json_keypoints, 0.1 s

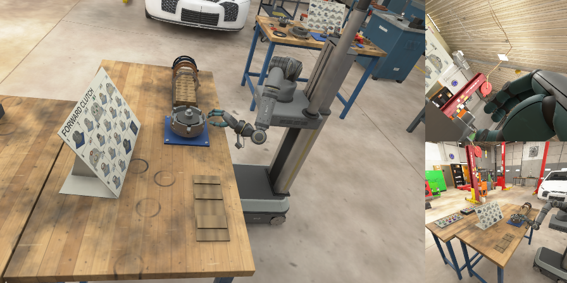R 481 317 977, 79 -40 -45, 41 -19 89, 18, tips 12 24 104, 20 55 105, 6 55 105. Base. Camera 687 1273 1660, -19 -75 -63, -98 10 17
{"arm": {"points": [385.7, 365.0, 1031.7, 473.1, 320.2, 960.3, 488.9, 312.9, 994.3], "thumb": [12.5, 24.1, 104.0], "index": [20.0, 55.1, 105.2], "middle": [5.8, 54.7, 105.4]}, "base": [0.0, 0.0, 0.000]}

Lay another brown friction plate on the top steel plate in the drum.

{"arm": {"points": [402.4, 360.9, 1088.9, 474.9, 319.5, 1000.6, 495.3, 308.0, 1031.1], "thumb": [12.8, 24.0, 103.9], "index": [19.9, 54.7, 105.2], "middle": [5.9, 54.2, 105.0]}}
